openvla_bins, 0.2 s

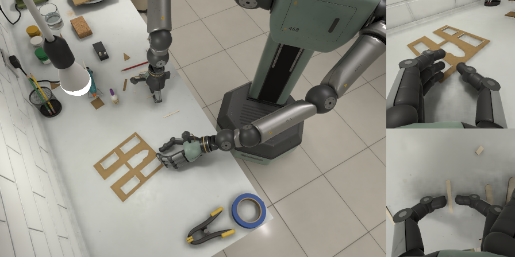R -165 -139 1152, -19 48 86, -38 -84 39, 13, tips 0 -16 127, 23 103 129, 0 15 130, -23 103 128. L -108 92 996, -95 22 23, -3 -77 64, 20, tips 0 20 145, 23 -18 147, 0 -18 147, -23 -19 146. Camera 962, 1 -46 -89

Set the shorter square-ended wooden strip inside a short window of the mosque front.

128 128 128 128 128 128 17 128 131 128 128 128 128 128 125 128 128 127 128 128 128 128 128 128 128 40 128 128 128 128 128 128 128 128 128 128 128 128
